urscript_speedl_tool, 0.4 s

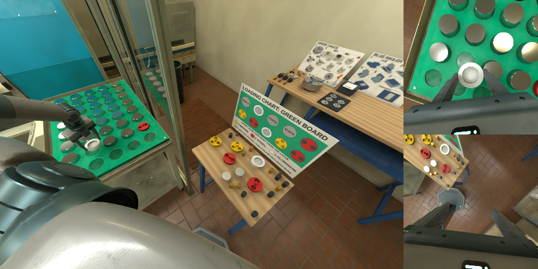R 444 278 24, 0 100 0, 91 0 -42, 128. L -632 650 479, -22 97 11, 43 0 90, 76. Base. Head 25 50. Camera 762, 0 77 64, 100 0 0

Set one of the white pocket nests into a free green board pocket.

speedl(in_tool([0.000, -0.001, 0.000, 0.00, 0.00, 0.00]), a=5) # right
rq_move(0) # right
speedl(in_tool([0.045, -0.017, 0.100, 0.01, 0.00, -0.07]), a=5) # left
rq_move(124) # left
set_base([0.000, 0.000, 0.000])
set_head([0.00, 0.00])
